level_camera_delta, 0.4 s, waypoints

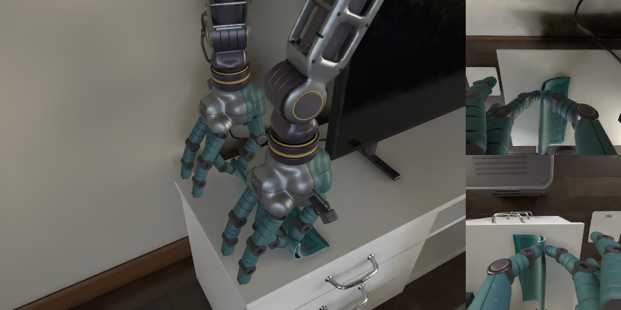R 86 664 505, 2 100 0, -89 2 -45, 2, tips 0 -17 232, 37 124 232, 0 14 234, -37 124 232. L -21 664 736, 1 100 -1, 89 -1 45, 3, tips 0 15 232, 37 -124 232, 0 -16 234, -37 -124 232. Camera 749, -3 65 76, 100 4 0

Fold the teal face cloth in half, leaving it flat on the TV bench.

R458541479500500502498t500511496i500500500m500484493r500501500 L458541479501500501497t500489496i500500500m500516493r500499500
